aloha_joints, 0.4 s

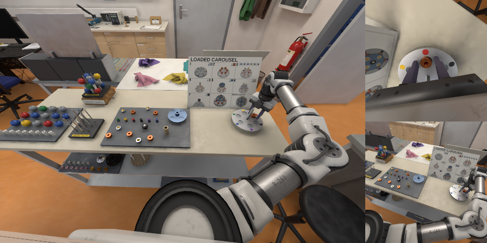R joints 66 92 -89 64 -88 92 -134, 776 -367 40, 1 0 -100, -75 -66 0, 40. Torso joints 615. Base. Camera 248 6 544, 66 5 -75, 8 -100 0
[1.158, 1.610, -1.553, 1.112, -1.542, 1.599, -2.344, 0.36, 0.615, 0.000, 0.000, 0.000]

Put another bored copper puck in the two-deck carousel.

[1.155, 1.637, -1.537, 1.112, -1.525, 1.625, -2.338, 0.36, 0.615, 0.000, 0.000, 0.000]
